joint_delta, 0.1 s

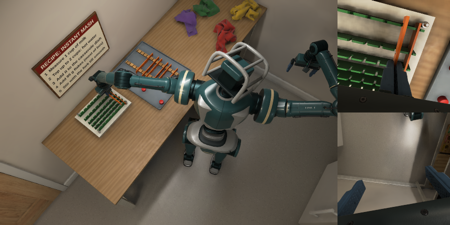R joints 6 115 17 117 124 -98 32, 313 -365 1161, 0 0 -100, 0 100 0, 110. L joints 39 123 -101 80 -42 48 2, 33 716 893, 0 0 -100, 92 -38 0, 3. Torso joints 400. Base. Camera -610 72 2379, 38 14 -91, 27 -96 -3

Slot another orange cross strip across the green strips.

L504491487502502486500497 B500500500
